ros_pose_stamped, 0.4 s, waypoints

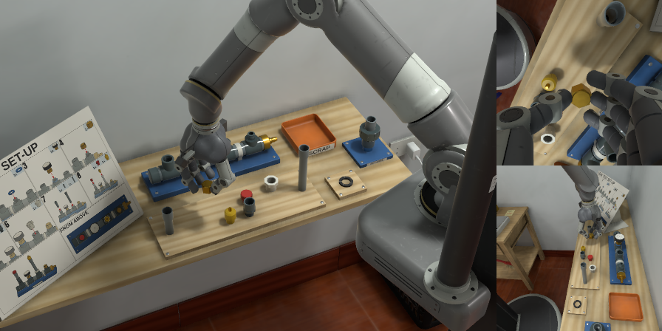R 594 182 109, 3 0 -100, 98 21 3, 24, tips 0 -22 175, 30 18 177, 0 25 179, -30 18 177. Base. Camera -484 941 1395, 56 -46 -68, -64 -77 -1
pose: {position: {x: 0.5937, y: 0.1817, z: 0.1088}, orientation: {x: 0.627, y: 0.779, z: 0.010, w: 0.012}}
gripper: {position: 0.0235}
thumb: {thumb_x: 0.0000, thumb_y: -0.0219, thumb_z: 0.1751}
index: {index_x: 0.0303, index_y: 0.0176, index_z: 0.1766}
middle: {middle_x: 0.0000, middle_y: 0.0249, middle_z: 0.1786}
ring: {ring_x: -0.0303, ring_y: 0.0179, ring_z: 0.1768}
base: {forward: 0.0000, left: 0.0000, turn_left: 0.000}

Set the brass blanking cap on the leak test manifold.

pose: {position: {x: 0.6290, y: 0.1054, z: 0.1284}, orientation: {x: 0.332, y: 0.943, z: 0.011, w: -0.007}}
gripper: {position: 0.0091}
thumb: {thumb_x: 0.0000, thumb_y: -0.0152, thumb_z: 0.1730}
index: {index_x: 0.0303, index_y: 0.0175, index_z: 0.1767}
middle: {middle_x: 0.0000, middle_y: 0.0155, middle_z: 0.1756}
ring: {ring_x: -0.0303, ring_y: 0.0178, ring_z: 0.1769}
base: {forward: 0.0001, left: 0.0000, turn_left: 0.000}
